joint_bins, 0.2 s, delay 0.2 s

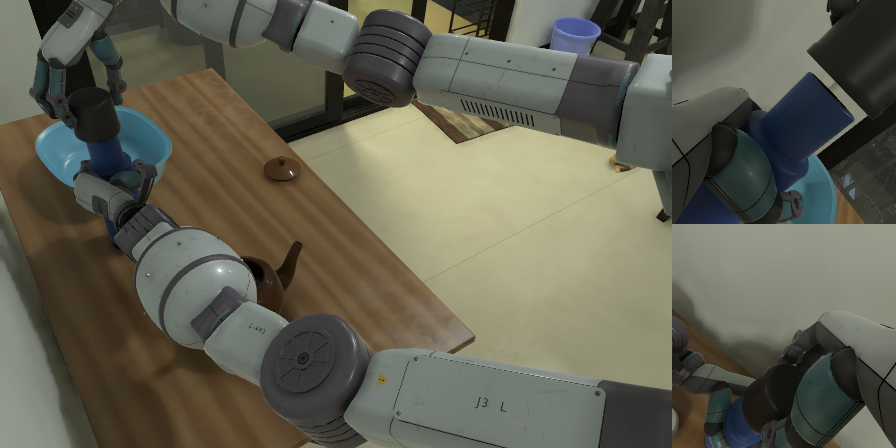R joints 108 24 -32 39 69 -87 -52, 996 -308 1013, 0 0 -100, 56 83 0, 65, tips 22 17 153, 34 102 155, 9 102 154. L joints 96 -9 -79 32 90 2 56, 1007 -350 849, 19 -95 -24, -98 -20 0, 27, tips 22 -24 152, 30 -79 153, 7 -65 154. Torso joints 385. Camera 454 429 1549, 12 -71 -69, -98 -20 4

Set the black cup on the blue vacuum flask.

126 128 128 129 128 129 128 107 128 128 128 128 128 128 128 128 128 128 128 128 128 128 128 128 26 128 128 128 128 128 128 128 128 128 128
